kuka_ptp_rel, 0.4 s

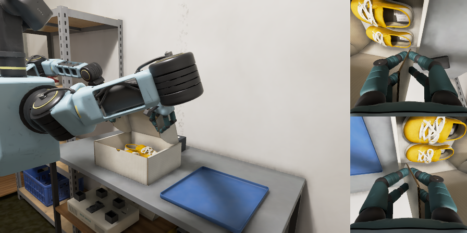R joints 129 60 -117 120 101 -64 -38, 477 -176 201, 34 24 -91, -12 97 21, 0, tips 19 -6 130, 19 8 131, -19 8 131, -19 -6 130. L joints 119 47 -102 125 90 -72 -2, 445 94 199, 39 -16 -91, -11 97 -21, 0, tips 19 6 130, 19 -8 131, -19 -8 131, -19 6 130. Torso joints 607. Base. Camera -147 -751 426, 75 62 -21, 64 -76 3

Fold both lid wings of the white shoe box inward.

R: PTP_REL {A1 -0.34, A2 5.21, A3 -2.05, A4 7.09, A5 -9.60, A6 3.54, A7 1.69}
L: PTP_REL {A1 1.00, A2 0.55, A3 -3.37, A4 6.65, A5 -9.17, A6 0.97, A7 5.15}
